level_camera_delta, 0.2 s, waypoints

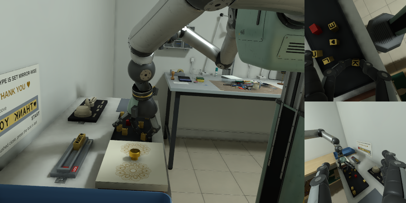R -11 28 1111, -44 7 -89, -88 12 45, 126, tips 0 -75 145, 23 74 147, 0 74 147, -23 74 147. L -5 320 746, 8 94 32, 87 9 -48, 14, tips 0 18 145, 23 -100 131, 0 -14 146, -23 -101 130. Base. Camera 1152, 2 27 96, 100 -7 0

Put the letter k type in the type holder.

R500500500500500500500 L500489500500500500486t500491497i500506505m500512495r500507506 B500500500
